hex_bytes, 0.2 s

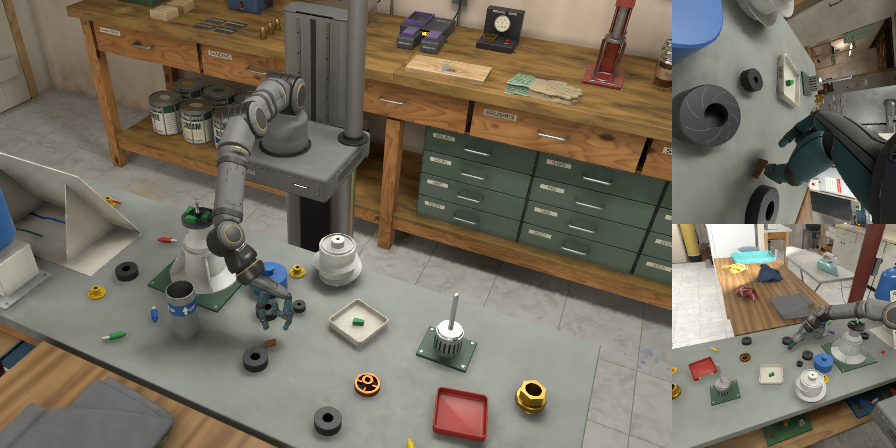R -112 972 943, -1 88 -47, 100 0 -2, 18, tips 12 18 104, 13 60 105, 5 38 53. Base. Camera 1014, 1 60 80, 100 -2 0

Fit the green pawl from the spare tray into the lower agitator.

84EA0B7568519698E7BCF8008008008008008008007FD820800800800
